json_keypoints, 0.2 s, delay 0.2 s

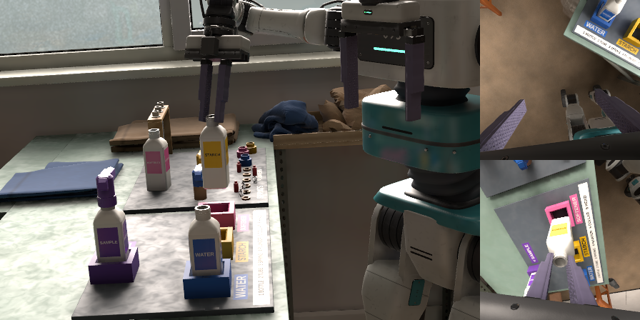R 396 -276 254, 29 17 -94, -50 87 0, 25. L 361 187 333, 0 0 -100, 0 -100 0, 128. Base. Camera 1236 1092 610, -53 -80 -27, -82 57 -6
{"right": {"points": [360.6, -295.8, 366.6, 406.6, -295.2, 253.5, 384.5, -256.4, 253.5]}, "left": {"points": [360.8, 186.8, 453.3, 361.1, 112.9, 333.2, 361.0, 260.9, 333.3]}, "base": [0.0, 0.0, 0.000]}

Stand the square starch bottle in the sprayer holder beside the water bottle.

{"right": {"points": [428.5, -224.8, 363.0, 473.4, -218.4, 250.1, 450.9, -185.5, 250.1]}, "left": {"points": [361.0, 187.2, 453.0, 361.2, 113.1, 333.0, 361.0, 261.1, 332.9]}, "base": [-0.1, 0.0, 0.000]}
